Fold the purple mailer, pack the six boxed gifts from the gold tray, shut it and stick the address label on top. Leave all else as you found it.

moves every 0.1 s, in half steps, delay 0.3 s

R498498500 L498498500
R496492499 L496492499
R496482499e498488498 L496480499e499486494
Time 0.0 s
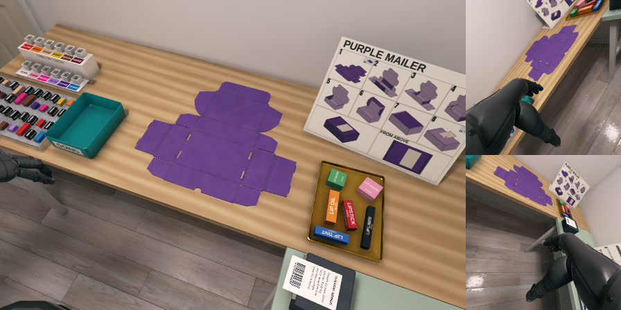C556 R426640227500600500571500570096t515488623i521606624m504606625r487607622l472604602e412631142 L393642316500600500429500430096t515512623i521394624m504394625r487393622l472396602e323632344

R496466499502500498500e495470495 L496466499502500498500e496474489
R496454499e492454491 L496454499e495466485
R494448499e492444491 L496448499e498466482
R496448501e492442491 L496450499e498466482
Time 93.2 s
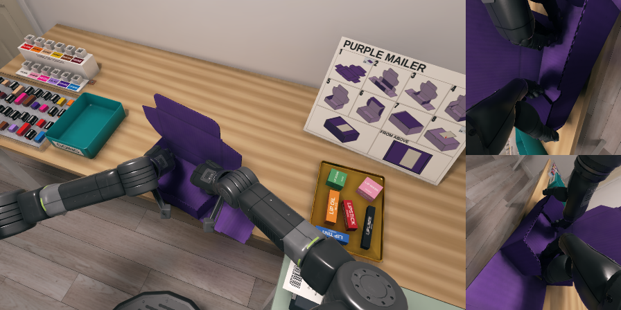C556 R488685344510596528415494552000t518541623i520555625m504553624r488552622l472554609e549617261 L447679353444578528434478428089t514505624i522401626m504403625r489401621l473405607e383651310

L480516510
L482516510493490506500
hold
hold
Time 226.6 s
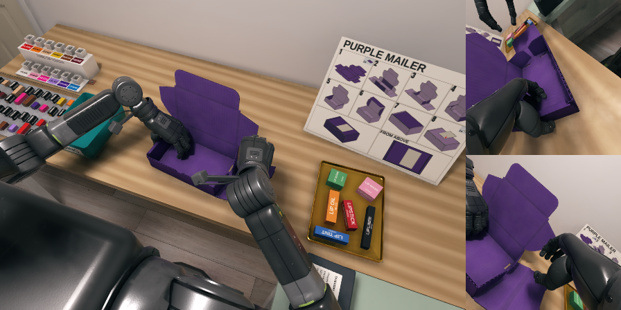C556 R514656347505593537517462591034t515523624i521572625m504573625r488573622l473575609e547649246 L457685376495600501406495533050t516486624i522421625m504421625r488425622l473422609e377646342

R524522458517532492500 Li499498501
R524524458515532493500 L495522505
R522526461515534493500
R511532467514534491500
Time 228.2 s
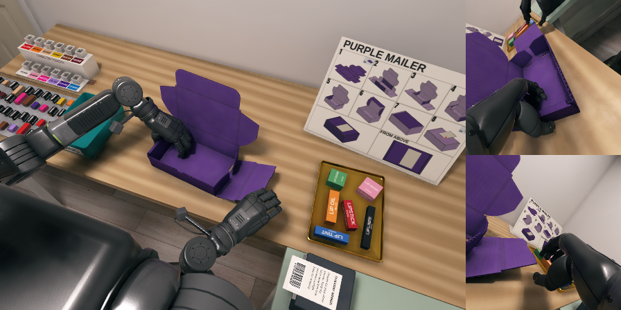C556 R523672325552573545555431547036t515521624i521572625m504572625r488573622l473575609e506659216 L457685376496600501405496531050t515487624i522422625m504422625r488423622l473421609e377646342

hold
R501502506500502500500
R502504518502514498500
R502508530501524496500e469526558
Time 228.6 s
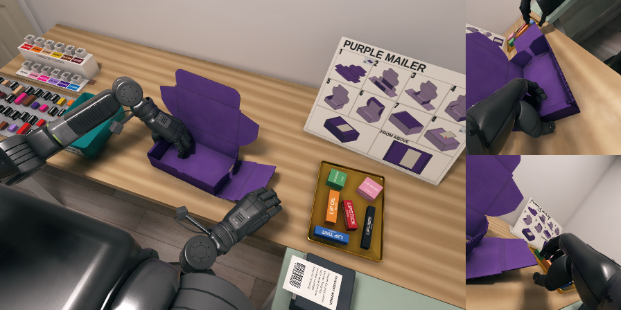C556 R523672326552573545555431548036t515521624i521572625m504572625r488573622l473575609e506660216 L457685376496600501405496532050t515487625i522423625m504422625r488426622l473424609e377646342

R499506535501526496500e484526569
R499498533501522496500t500499500i500501500m500501500r500501500l500501500e497520564
R494478528e509514553
R487460525t500499500e523508542
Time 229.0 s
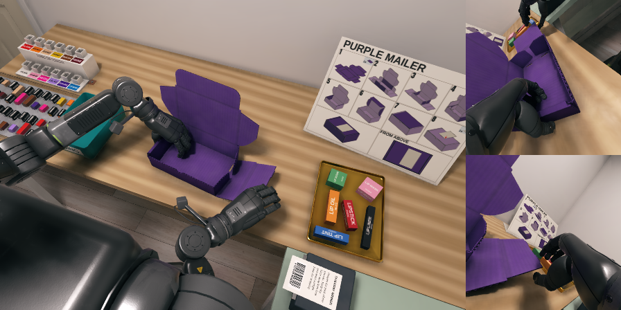C556 R523674329558571539559430540036t515521624i521572625m504572625r488573622l473575609e502663222 L457685376496600501405496531050t515487625i522423625m504422625r488426622l473424609e377646342

R475450528499494504500i500501500m500501500r500501500e532504544
R461450531497488505500t500499500i500501500m500501500r500501500l500501500e522504546
R450460535497488505500e513506552
R443472539497488505500i500501500m500501500r500501500l500502500e497506556
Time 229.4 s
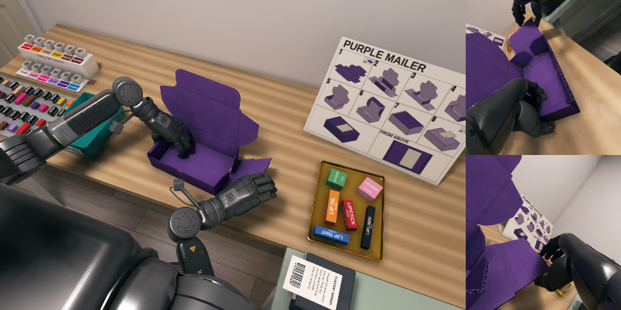C556 R521668334562570536561429535039t515519624i521573625m504573625r488574622l473576609e503666234 L457685376496600501405496531050t515487625i522422625m504422625r488426622l473424609e377646342

R439486541495488505500m500501500e481506547
R441496539497488505500
R463500526498492502500t501500501
hold
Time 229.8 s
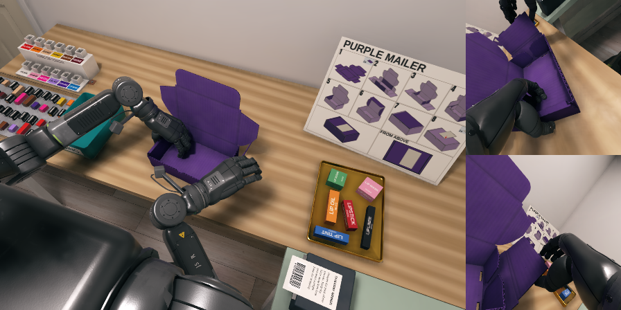C556 R509660341556573540559432542041t514518624i521574625m504574625r488575622l473577610e506667246 L457685376496600501405496531050t515487625i522423625m504422625r488426622l473424609e377646342

Rt502499501
Rt502500500
hold
hold
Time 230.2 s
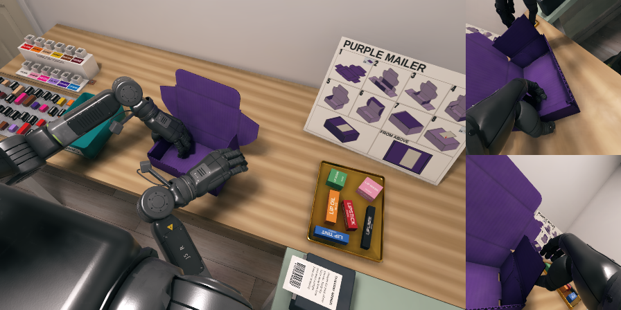C556 R502660345553574541558433546042t514518625i521575625m504575625r488575622l473578610e502668251 L457685376496600501405496531050t515487625i522422625m504422625r488426622l473424609e377646342

hold
R503502504
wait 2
Rt501500499
hold
R501512504500492500500t501497499i500503500m500502500r500503500l499502500
R501532504504476497500t501496500
R501536504505466495500t501495500i500503500m500503500r500503500l500502500
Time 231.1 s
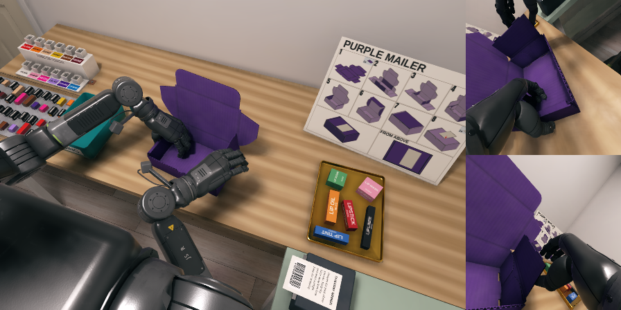C556 R502660345553574541558433546041t515519625i521575625m504575625r488575622l473578610e502668250 L457685376496600501405496531050t515487625i522422625m504422625r488426622l473424609e377646342

R500526502505464497500
R501514504505464497500t501496501i500501500m500502500r500502500l500502500
R501512504505462497500r500501500
R501510506504462497500i500501500e581466477
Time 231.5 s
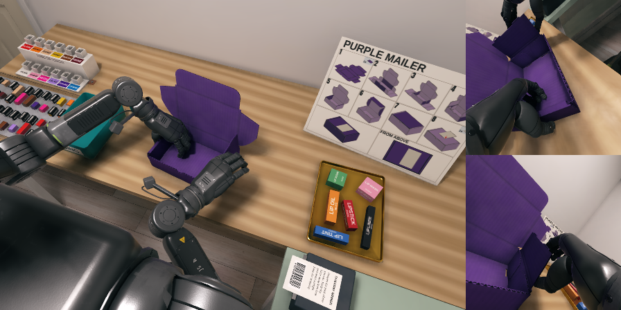C556 R502666346546572552547431554047t515515624i521578625m504578625r488578622l473580610e510666245 L457685376496600501405496531050t515487625i522422625m504422625r488426622l473424609e377646342

R502506508502462498500t501500500e581462485
R500502508502462498500t499502500r500501500e575460488
R500502508500462500500i501501500
R500500510500462500500m500501500
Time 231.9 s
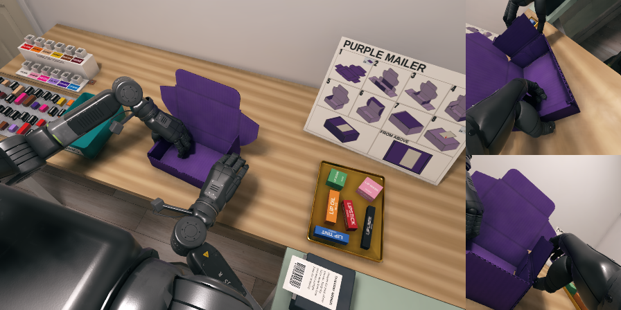C556 R501668347531569565530428563052t516512625i521579625m504579625r488579622l472581610e526661238 L457685376496600501405496531050t515487625i522422625m504422625r488426622l473424609e377646342

R501500512500462498500
R499500513500462498500i501501500l500501500
R498502511500462500500i501502500
R497502513498462498500
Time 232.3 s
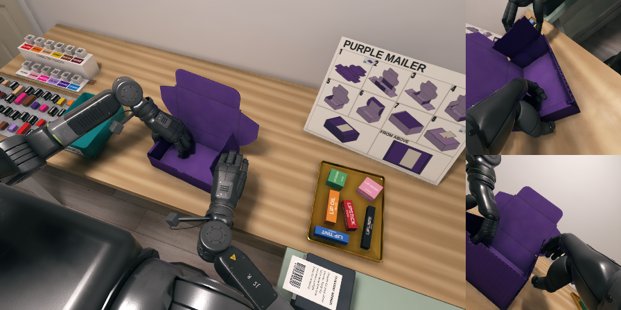C556 R501668348513569572510427568050t515514625i521579625m504579625r488580622l472582610e542652237 L457685376496600501405496531049t515487625i522423625m504422625r488426622l473424609e377646342

R497502515491464494500
R495502517486464491500
R495504517484466491500i501502501
R495504517484466491500
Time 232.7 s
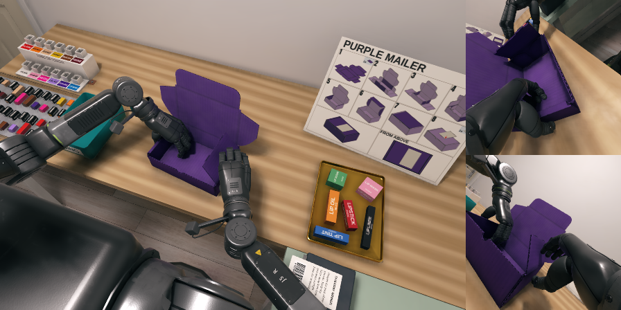C556 R500668350494569572490428569051t515514625i521579625m504580625r488580622l472582610e552643237 L458685376496600501405496531049t515487625i522423625m504423625r488426622l473424609e377646342

R497504515483466489500
R497506517485468487500i501500500l500499500
R497510517484472483500
R495512517485474479500i500498500m500499500
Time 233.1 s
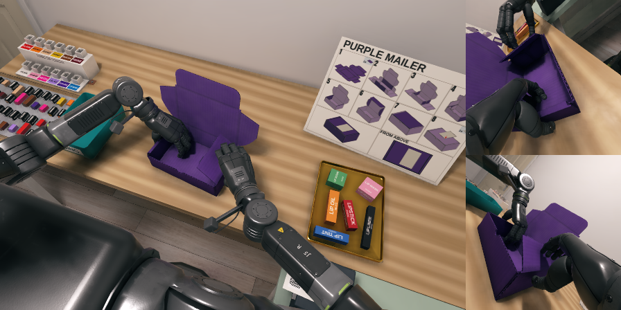C556 R499669353482578561467437571051t515514625i521581626m504580625r488580622l473582610e562632246 L458685376496600501405496531050t515487625i522423625m504423625r488426622l473424609e377646342

R495514517484474475500i500498500
R494514518484476475500t500502500i500499500r500498500l500499500
R495514515486482470500t500507499i500497499m500498499
R497516513487486466500t501512498i500495499m500497499r500497500l500498500
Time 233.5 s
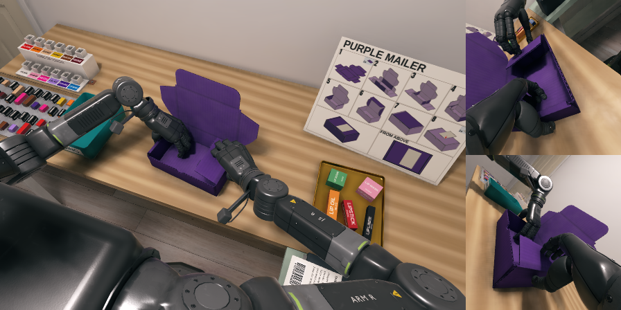C556 R498672355482586548445450567051t515514625i521580626m504580625r488580622l473582610e569618260 L458685376496600501405496531050t515487625i522423625m504423625r488426622l473424609e377646342

R499518513489488466500t501518497i500491499m500494499e482424588
R499520513488492464500t501518496i500490499r500495500l500495500e475430585
R498520511492494463500t500510499i500494500m500498500e467446578
R498522511494494462500t500510498i499493499m500498500r500494500l500494500e464458571
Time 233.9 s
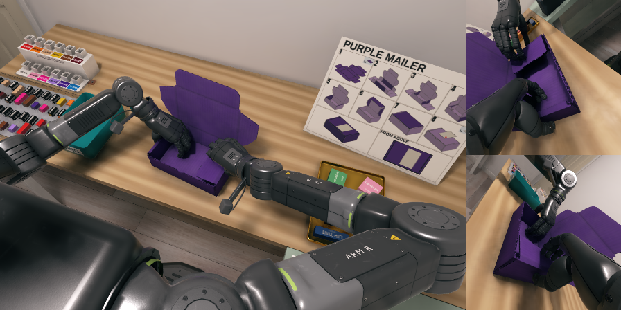C556 R497675357496592539428471562043t516519624i521578625m504577625r488578622l473580609e570601278 L457685376496600501405496531050t515487625i522423625m504422625r488426622l473424609e377646342

R498524511498496462500t501511498i499493499m500497500r500495500l500495500e464480561
R500524508503494467500t501513498i500493499m500496500l500495500e477506536
R503522504511486475500t501514497i500494499m500496499r500497500e498534500
R507520503519480486500t501515497i500495500m500496500r500497500l500497500e513546475
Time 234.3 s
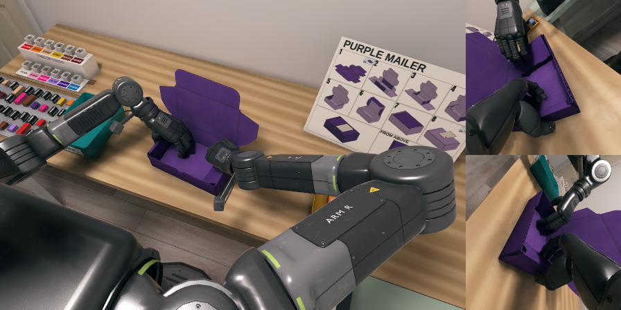C556 R499678358520591535420494560032t515525623i521571624m504573624r488572622l473574609e564589294 L457685376496600501405496531050t515487625i522423625m504422625r488426622l473424609e377646342

R509522502525476491500t502516496i500495499m500495499r500497500l500497500e520554459
R507516505520480496500t502514496i500494499r500497500l500497500
Rt502514496i500491498m500496499r500497500l500497500
R501508506502498500500t501514496i500490498m500497500
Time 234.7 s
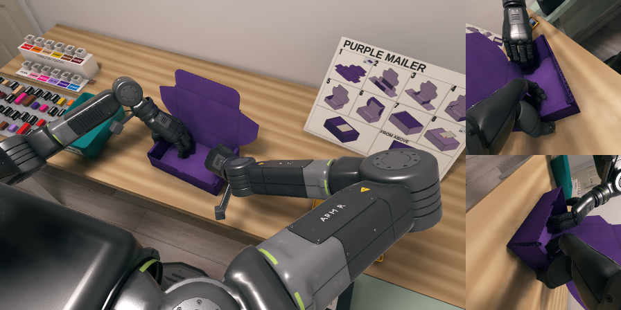C556 R501682358530583547414502551020t515532622i521566624m504568624r488568622l473570610e562593295 L457685376496600501405496531050t515487625i522423625m504422625r488426622l473424609e377647342

Rt501516495i500488497m500496499r500498500l500498500
Rt501518494i500488497m500496499r500498500l500498500
Rt502519494i500487497m500495499l500498500
Rt502520493i499487497r500498500
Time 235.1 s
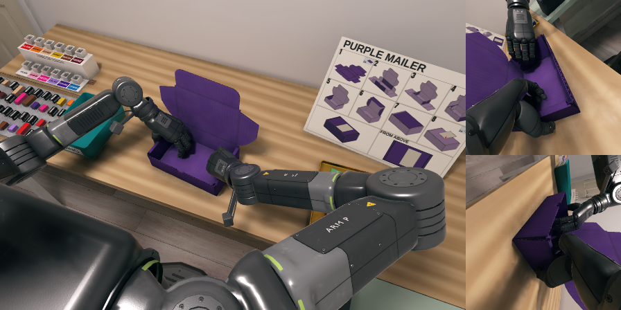C556 R501682358528579555411501545017t516534622i521566624m504565624r488565622l473567610e565597291 L457685376496600501405496531050t515487625i522423625m504422625r488426622l473424609e377647342

Rt502522492i499486496m500495499l500498500
Rt502523491i499485495
Rt502525490i500485495m500494498r500498500l500498500
hold
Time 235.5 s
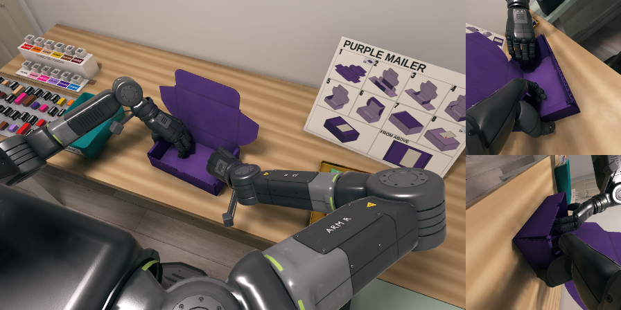C556 R501682358528579555411501545015t516534623i521564624m504563624r488562622l473565610e565597291 L457685376496600501405496531050t515487625i522423625m504422625r488426622l473424609e377647342

Rt503525489i500486496
R495508507t503526489i500486496m501494498r500499500l500499500
Ri500488496m501494498r500498500l500498500
hold
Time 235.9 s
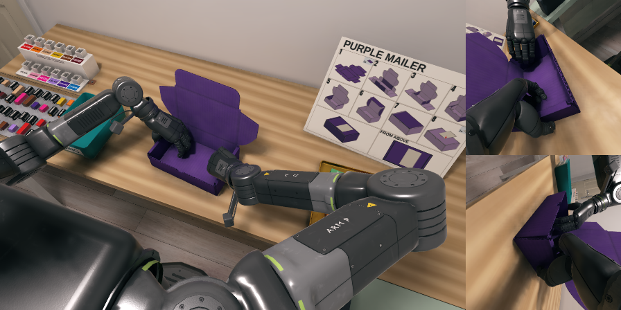C556 R502682358528579554411501545009t515537622i521560623m504560623r488560622l473563609e565597290 L458685376496600501405496531049t515487625i522423625m504423625r488426622l473424609e377647342

Rt503518493i499491497m500496499r500499500 L494522501503500505500
Rt501507498i499497499m500499499r500501500l500501500
Rt500500499i500501500m500501500l500502500
Rt500499500i500502500m500502500r500502500l500503500
Rt500499499i500503500m500503500r500503500l500503500
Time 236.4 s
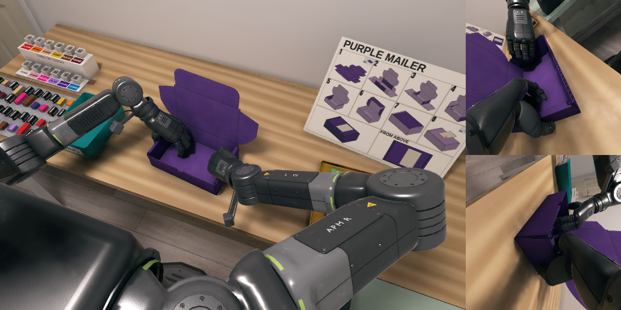C556 R502683358528579554411501545004t515539622i521557623m505558623r488559622l473561609e565598290 L457685377496600501405496531050t515488625i522424625m504423625r488426622l473424609e377647342

Rt500499500i500503500m500503500r500504500l500503500
Rt501498499i500504500m500504500r500505500l500505500
Ri500502500
hold
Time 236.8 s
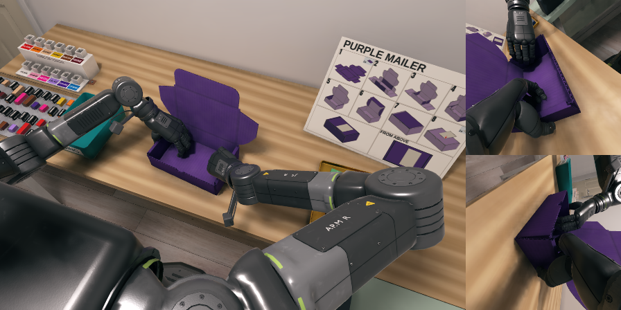C556 R502683359528579554411501545010t514535622i521559623m504560623r488561622l473564610e565598291 L457685377496600501405496531050t515488625i522423625m504423625r488426622l473424609e377647342

hold
R500500502502500500500i500499500r500499500l500499500
R503496505511500496500t501502500
R504494509519500492500t501494503i500505502m500504502r500502500l499502500
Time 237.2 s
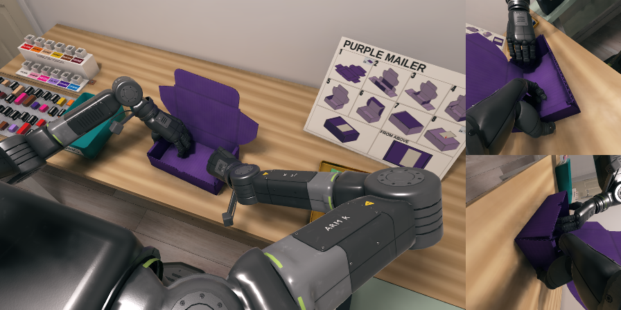C556 R501683359528579554411501545016t514532622i521563623m504564623r488566622l473568610e564598291 L457685377496600501405496531050t515488625i522423625m504423625r488426622l473424609e377647342

R507494513522498489500t501492504
R507494513524498487500t500493503r500502500l499501500
R509494512524500487500t500498501m500500501
R506494511522500489500t499501499
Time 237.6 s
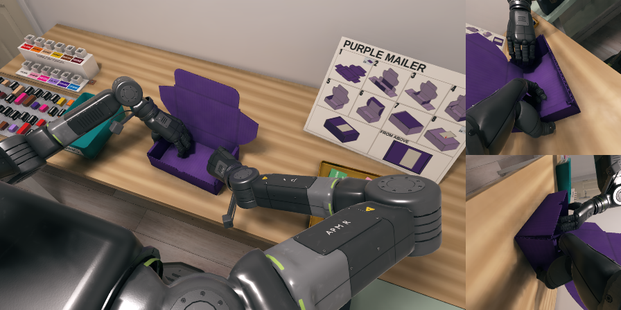C556 R502683360530574560411500545017t515532622i521563624m504565624r488566622l473568610e565601289 L457685377496600501405496531050t515488625i522423625m504423625r488426622l473424609e377647342

R506496507515500493500
hold
hold
Rt500502500i500497500m500496500r500496500l500496500
